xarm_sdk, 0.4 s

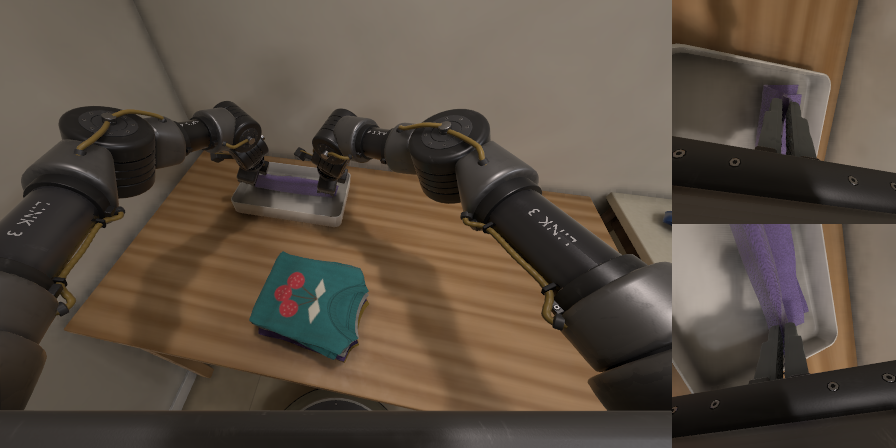R 725 23 83, 50 7 -86, 85 -21 48, 4. L 768 254 82, 52 22 -83, 85 -25 47, 7. Base. Head 0 52. Camera 125 1 652, 61 0 -79, 0 -100 0
right.set_servo_cartesian([724.6, 23.4, 83.0, 151.1, -9.5, 81.6])
right.set_gripper_position(32)
left.set_servo_cartesian([768.5, 254.1, 82.1, 150.4, -18.3, 83.9])
left.set_gripper_position(51)
base.move(0.0, 0.0, 0.0)
head.move(0.0, 52.1)

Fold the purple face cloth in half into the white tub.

right.set_servo_cartesian([702.6, 27.1, 61.6, 157.1, -9.4, 81.2])
right.set_gripper_position(15)
left.set_servo_cartesian([747.2, 257.8, 60.8, 156.2, -18.6, 83.0])
left.set_gripper_position(41)
head.move(-0.1, 52.1)
